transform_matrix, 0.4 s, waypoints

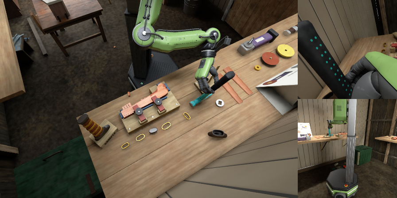R 395 -555 1001, 65 -45 -61, -60 -80 -5, 22, tips 15 25 124, 23 61 125, 6 64 125, -10 44 56. Base. Camera 213 -961 1623, -12 42 -90, 97 26 -1
matrix: 0.463 -0.601 0.652 0.395 -0.396 -0.798 -0.454 -0.555 0.793 -0.048 -0.607 1.001; gripper: 0.022; thumb: 0.015 0.025 0.124; index: 0.023 0.061 0.125; middle: 0.006 0.064 0.125; ring: -0.010 0.044 0.056
base: 0.000 0.000 0.000

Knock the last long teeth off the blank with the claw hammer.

matrix: 0.461 -0.601 0.652 0.394 -0.395 -0.798 -0.456 -0.554 0.795 -0.047 -0.605 1.049; gripper: 0.000; thumb: 0.019 0.066 0.105; index: 0.021 0.045 0.118; middle: 0.005 0.040 0.113
